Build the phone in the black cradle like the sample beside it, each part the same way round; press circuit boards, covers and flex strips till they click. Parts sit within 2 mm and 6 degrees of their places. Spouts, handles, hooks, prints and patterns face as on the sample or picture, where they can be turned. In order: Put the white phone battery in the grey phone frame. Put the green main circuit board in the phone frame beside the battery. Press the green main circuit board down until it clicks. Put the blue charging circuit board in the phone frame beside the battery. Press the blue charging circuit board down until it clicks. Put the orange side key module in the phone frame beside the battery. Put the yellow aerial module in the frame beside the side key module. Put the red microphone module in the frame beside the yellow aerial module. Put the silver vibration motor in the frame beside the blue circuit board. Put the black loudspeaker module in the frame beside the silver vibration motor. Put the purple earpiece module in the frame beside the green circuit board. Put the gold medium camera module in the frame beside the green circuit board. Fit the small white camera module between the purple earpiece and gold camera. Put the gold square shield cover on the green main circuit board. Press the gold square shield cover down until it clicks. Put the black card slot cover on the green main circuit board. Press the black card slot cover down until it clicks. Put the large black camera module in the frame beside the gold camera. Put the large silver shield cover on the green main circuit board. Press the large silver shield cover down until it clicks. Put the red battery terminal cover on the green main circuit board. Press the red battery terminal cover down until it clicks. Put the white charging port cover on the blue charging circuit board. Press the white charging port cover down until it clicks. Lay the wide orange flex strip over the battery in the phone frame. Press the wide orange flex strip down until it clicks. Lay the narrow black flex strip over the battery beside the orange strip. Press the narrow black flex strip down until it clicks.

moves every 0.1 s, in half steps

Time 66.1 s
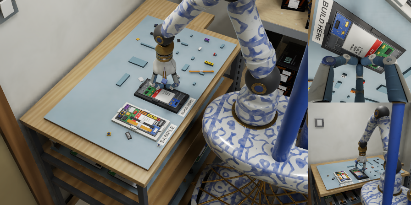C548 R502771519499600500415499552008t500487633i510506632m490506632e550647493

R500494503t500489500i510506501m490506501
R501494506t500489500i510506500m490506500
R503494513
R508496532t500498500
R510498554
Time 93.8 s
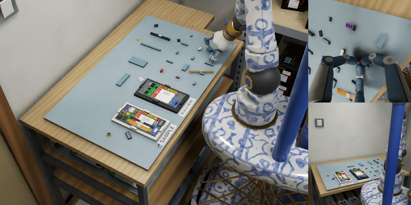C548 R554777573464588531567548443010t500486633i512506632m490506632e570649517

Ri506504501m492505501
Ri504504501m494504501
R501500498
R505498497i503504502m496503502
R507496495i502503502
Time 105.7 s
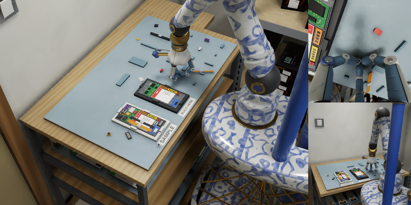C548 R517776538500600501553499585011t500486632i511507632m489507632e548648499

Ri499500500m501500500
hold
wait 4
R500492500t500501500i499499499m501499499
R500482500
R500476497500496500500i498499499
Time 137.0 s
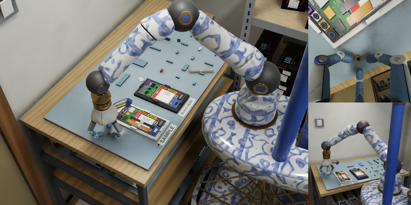C548 R451774466501600500492500400034t500475632i522513632m479512632e516671494

hold
R500502500t500502500i498499500m502499500
R500506500t500508500i493496500m507496500
R500510500t500511500i490494500m510494500
R500512500t500499500i499499500m501500500
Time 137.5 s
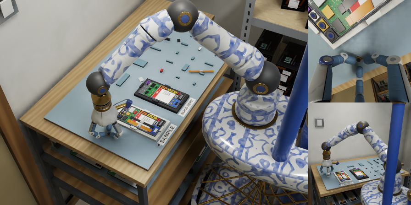C548 R451776466500600500492500400017t500484632i515509633m486508633e516672494

R500510500t500499500i499499499m501500499
R502508501t500502500i496498500m504498500
R502504501t500504500i496498500m504498500
Rt500505500i496498500m504498500
Rt500501500i499499500m501499500
Ri499499500m501499500
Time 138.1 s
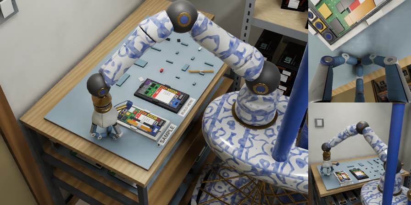C548 R451777466500600500492500400012t500485632i512507633m488507632e515673494

Ri499499499
hold
Rt500501499
hold
Rt500501500
Rm501499499
hold
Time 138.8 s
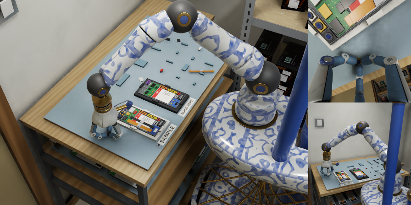C548 R451777466500600500492500400012t500485632i512507632m488506633e515673494

hold
R500490500t500501499i498499499m502499499
R500482500
R502472504
R508468512500502500500
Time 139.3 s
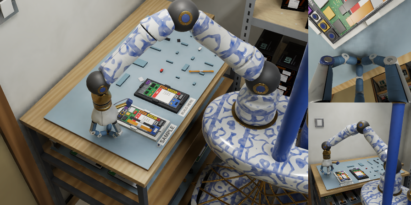C548 R451774467500600500491500400012t500485632i512507632m488506632e516671494

R520472532500508500500
R533480555500514500500
R545490578500520500500
R552498591500524500500
R557500598500526500500
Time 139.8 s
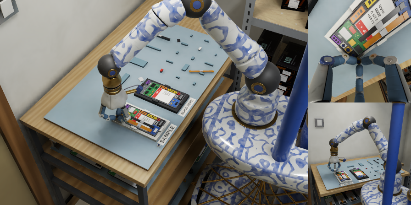C548 R460770482499600500478500402012t500485632i512507632m488506632e526663500

R558500601501524498500
R559500599501524498500
R557500598501524498500
R556498596500526500500
R551500590498524499500
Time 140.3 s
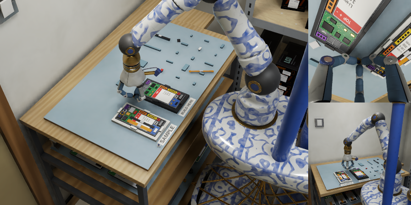C548 R475770508499600500456500410012t500485632i512507632m488506632e539656508

R540502571498518499500
R529504549501512498500
R516506525
R505506509
R500504503500502500500
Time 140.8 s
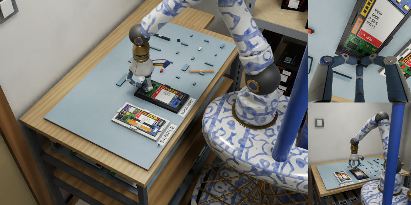C548 R481771519500600500448500415012t500485632i512507632m489506632e543655511

hold
hold
hold
R500502500
R501504498
R501508498
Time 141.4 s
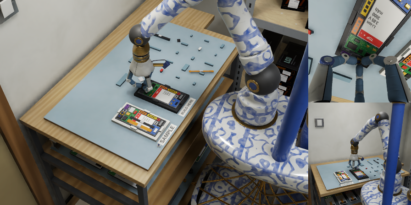C548 R481772519500600500447500415012t500485632i512507632m489506632e543655511

R501508498
R500508500
R502506501
hold
hold
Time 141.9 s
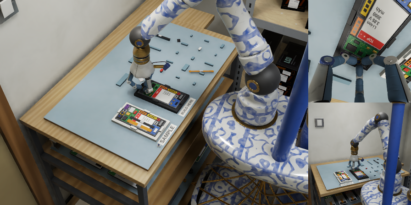C548 R482773519500600500447500415012t500485632i512507632m488506632e542656512

hold
Ri499499500m501500500
Rt500501500i499500500m500499500
R500498500t500499500i501501500m499501500
Rt500498500i502501500m498501500
Rt500497500i503501500m497502500
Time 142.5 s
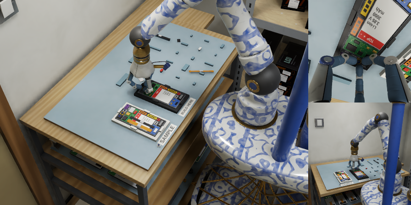C548 R482773519500600500447500415014t500484632i512507632m488507633e542656512

Rt500492500i507504500m493505500
Rt500494500
Ri505503500m495503500
hold
hold
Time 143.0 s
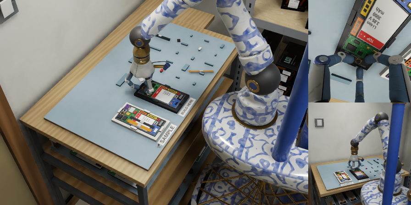C548 R482773519500600500447500415029t500477632i519511633m480511633e542656512

R500496500
R500492500
R500486497
R501484493
R506486477
